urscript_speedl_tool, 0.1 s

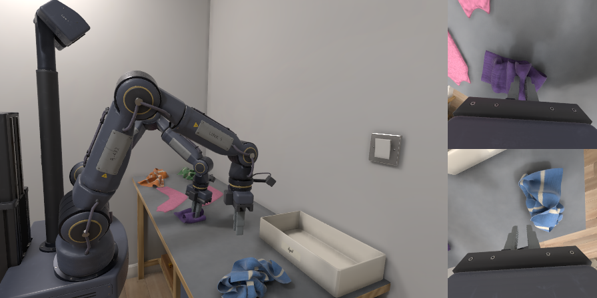R 55 335 707, 0 100 0, 19 0 -98, 18. L -106 444 1069, -14 98 11, 79 17 -59, 11. Base. Camera 1231, 1 14 99, 100 -4 0

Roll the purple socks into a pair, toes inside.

speedl(in_tool([0.000, 0.000, 0.000, 0.00, 0.00, 0.00]), a=5) # right
rq_move(213) # right
speedl(in_tool([-0.008, 0.002, 0.015, 0.00, 0.00, 0.00]), a=5) # left
rq_move(243) # left
set_base([0.000, 0.000, 0.00])
